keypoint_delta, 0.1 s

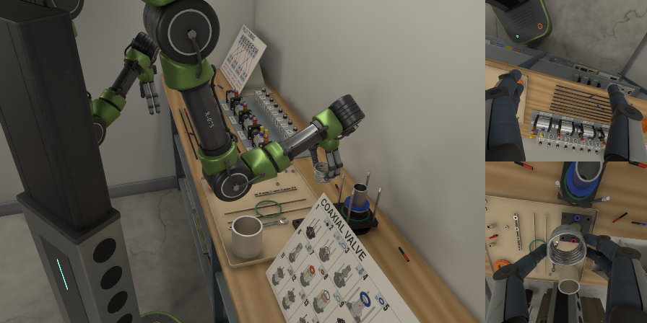R 246 694 1013, 5 100 4, 47 1 -88, 50, tips 0 -34 145, 12 34 146, -12 33 147. L -339 644 1368, 0 100 0, -46 0 89, 126, tips 0 75 145, 12 -74 147, -12 -74 147. Base. Camera 1780, 0 55 83, 100 -1 0

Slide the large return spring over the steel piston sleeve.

R589500506509501483478499501t500517496i500486497m500486497 L500500500 B500500500
